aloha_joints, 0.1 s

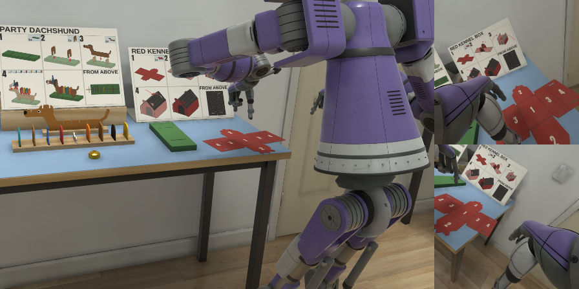R joints -5 35 14 135 36 -75 17, 341 -278 122, -1 11 -99, 100 2 -1, 72, tips 15 -12 123, 15 106 124, 6 43 74, -10 40 66. L joints 81 30 -91 113 28 -76 93, 455 0 129, 0 -16 -99, -100 -1 0, 49, tips 15 -3 125, 15 -90 126, 6 -44 74, -10 -40 66. Torso joints 500. Base. Camera -802 951 578, 78 -53 -34, -53 -84 9
[1.415, 0.531, -1.588, 1.971, 0.481, -1.329, 1.625, 0.51, 0.015, -0.003, 0.125, 0.015, -0.090, 0.126, 0.006, -0.044, 0.074, -0.010, -0.040, 0.066, -0.093, 0.611, 0.239, 2.351, 0.633, -1.311, 0.302, 0.75, 0.015, -0.012, 0.123, 0.015, 0.106, 0.124, 0.006, 0.043, 0.074, -0.010, 0.040, 0.066, 0.500, 0.000, 0.000, 0.000]

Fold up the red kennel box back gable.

[1.346, 0.614, -1.588, 1.982, 0.421, -1.210, 1.652, 0.46, 0.015, -0.008, 0.125, 0.015, -0.085, 0.126, 0.006, -0.044, 0.074, -0.011, -0.040, 0.066, 0.064, 0.549, 0.056, 2.282, 0.537, -1.332, 0.355, 0.75, 0.015, -0.012, 0.123, 0.015, 0.106, 0.124, 0.006, 0.043, 0.074, -0.010, 0.040, 0.067, 0.500, 0.000, 0.000, 0.000]
